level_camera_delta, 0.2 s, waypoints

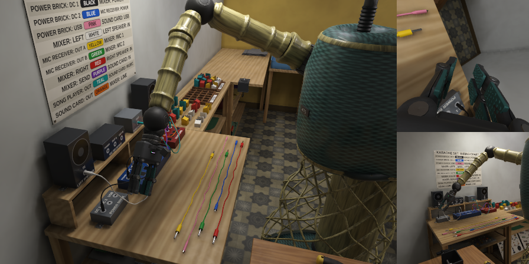R -175 595 744, -18 76 -62, -75 -51 -42, 34. Base. Camera 762, 1 46 89, 100 -2 0

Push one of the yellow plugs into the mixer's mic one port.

R528506500474518481500 B500500500
